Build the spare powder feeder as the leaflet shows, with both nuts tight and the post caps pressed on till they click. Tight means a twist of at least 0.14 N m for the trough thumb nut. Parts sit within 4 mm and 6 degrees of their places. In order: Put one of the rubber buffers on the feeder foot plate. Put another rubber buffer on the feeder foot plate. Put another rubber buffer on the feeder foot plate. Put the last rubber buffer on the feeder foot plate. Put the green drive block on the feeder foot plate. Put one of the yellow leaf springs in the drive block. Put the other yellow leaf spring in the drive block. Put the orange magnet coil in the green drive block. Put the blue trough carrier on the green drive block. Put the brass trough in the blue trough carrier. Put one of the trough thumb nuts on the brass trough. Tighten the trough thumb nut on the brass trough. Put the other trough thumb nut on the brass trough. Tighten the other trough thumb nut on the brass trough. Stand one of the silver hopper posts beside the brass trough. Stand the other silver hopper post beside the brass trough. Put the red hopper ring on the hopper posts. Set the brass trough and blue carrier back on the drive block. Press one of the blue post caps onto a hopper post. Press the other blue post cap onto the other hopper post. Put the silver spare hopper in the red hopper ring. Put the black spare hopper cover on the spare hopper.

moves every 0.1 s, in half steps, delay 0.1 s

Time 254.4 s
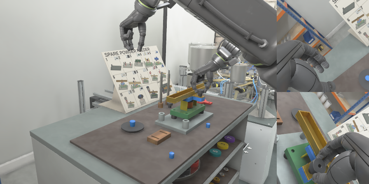C516 R561559470494600501403494521018t510523604i520555605m505553606r491536547l482535543e651498501 L498515438500600500575500434024t513479605i520442605m505442605r492466556l482467550e508473346

hold
Rt507521493m499489495
R501498498
R503498497499516498500
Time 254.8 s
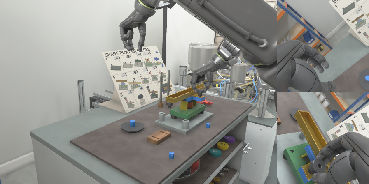C516 R561559470494600502403493522018t511523604i520555605m505553606r491536547l482535543e650498501 L498515438500600500575500434024t513479605i520442605m505442605r492466556l482467550e508473346

R503498497499546498500
R503498497500556500500
R501496498501544502500e458490498
R501496498t507522492
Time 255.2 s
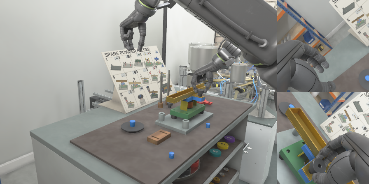C516 R561559470494600502410494544018t511523604i520555605m505553606r491536547l482535543e645498501 L498515438500600500575500434024t513479605i520442605m505442605r492466556l482467550e508473346

hold
hold
Rt508523491i498487495m500488494
Rt506518494i498490497m500490496
Rt502506499i499497499m500497499
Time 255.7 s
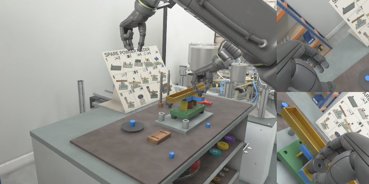C516 R561559470494600503412494547019t511523604i520555605m505554606r491536547l482535543e644497501 L498515438500600500575500434024t513479605i520442605m505442605r492466556l482467550e508473346

R503494497t500499500i500501500m499500500
R501494498500502500500t500499500i500501500m500501500
R501492498500494500500t501498500i500502500m500501500
R501490498499458498500t501498500i500502500m500502500
R502490499499418498500t501495500i500505500m500507499r500499501l500499501
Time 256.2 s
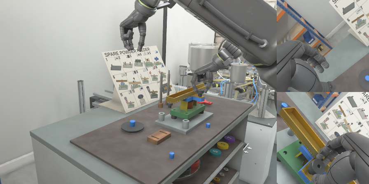C516 R561558469494600503411494545024t510521604i521558606m505556606r491536547l482535543e645497501 L498515438500600500575500434024t513479605i520442605m505442605r492466556l482467550e508473346

R502492499499390498500t501496500i500503500m500506499r500499504l500500502e567504495
R501494502499380502500t501498500m500503499r500499503l500499503
R497494503499380504500t501500500i499500500m501500500r500499505l501498503e521522502
R492494502497382505500t501500500r500499504l501498504
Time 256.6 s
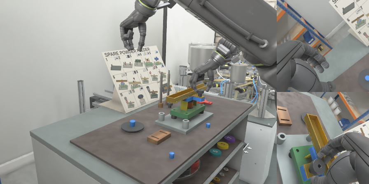C516 R562558469497600500400497497032t511517604i521561606m505562605r492535550l481535545e653497500 L498515438500600500575500434024t513479605i520442605m505442605r492466556l482467550e509473346

R492494500497380505500r500499504
R495496497497374503500r500500502l500500502
R496496495497368503500l500500501
R496496495496364501500r500500501l500500501
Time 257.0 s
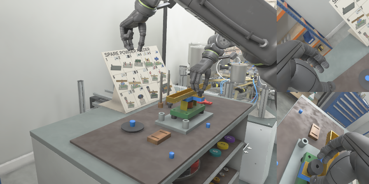C516 R561557470497600497430496429031t512517604i520561606m506561606r492534555l482533549e647505503 L498515438500600500575500434024t513479605i520442605m505442605r492466556l482467550e508473346

R498498492496364501500e383524499
R498502492496372501500e378494488
R497504490496384499500e376434469
R498504494498420499500e405422467
